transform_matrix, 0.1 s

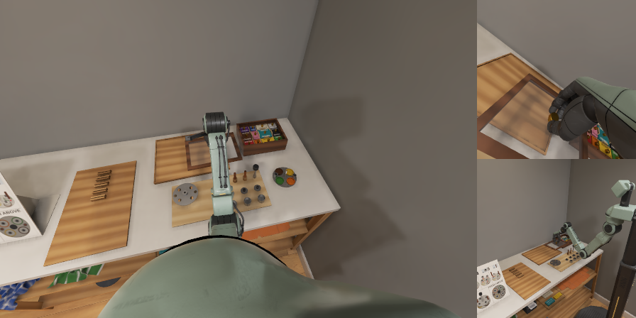R 684 -97 160, -1 1 -100, 99 -11 -1, 13, tips 20 38 149, 31 71 150, 8 70 149, -13 44 76. Base. Head -19 52. Camera 102 -25 786, 59 -20 -78, -33 -95 0
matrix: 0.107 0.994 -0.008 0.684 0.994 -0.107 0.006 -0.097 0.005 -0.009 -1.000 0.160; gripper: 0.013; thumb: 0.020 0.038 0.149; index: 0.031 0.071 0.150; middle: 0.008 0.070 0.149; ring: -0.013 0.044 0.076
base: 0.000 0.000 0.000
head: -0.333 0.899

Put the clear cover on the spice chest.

matrix: 0.111 0.994 -0.002 0.700 0.994 -0.111 0.002 -0.157 0.002 -0.002 -1.000 0.160; gripper: 0.000; thumb: 0.022 0.058 0.142; index: 0.029 0.060 0.146; middle: 0.008 0.063 0.147; ring: -0.013 0.045 0.075
